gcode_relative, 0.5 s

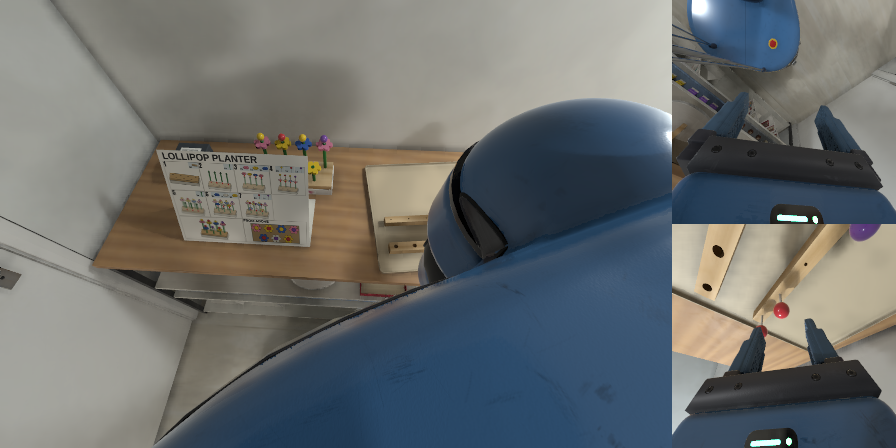R 192 -712 120, 10 -32 -94, 95 30 0, 56. L 137 215 44, 0 0 -100, 0 100 0, 94. Base. Camera 84 -38 794, 41 -29 -87, -58 -82 0

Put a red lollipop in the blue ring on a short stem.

T1 G91 G1 X-0.2 Y-0.8 Z-3.9
